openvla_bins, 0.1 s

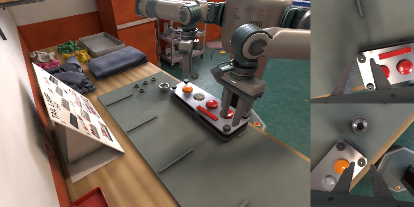R 153 -148 863, 7 78 62, 41 -58 70, 40. L 251 49 603, 7 78 62, -46 -53 71, 40. Base. Camera 546, -7 -78 -62

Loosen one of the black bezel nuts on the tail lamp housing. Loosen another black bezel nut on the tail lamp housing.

128 129 128 128 128 128 79 128 128 129 128 128 128 79 128 128 128
